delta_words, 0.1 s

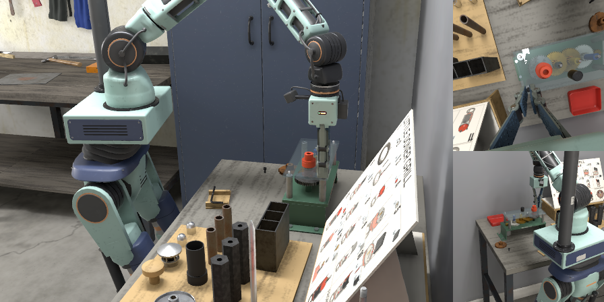R 203 516 1109, 1 100 0, 27 0 96, 8. Base. Camera 672, -2 38 92, 100 5 0

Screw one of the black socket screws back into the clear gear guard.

R down 1 cw 26 close 8 B500500500
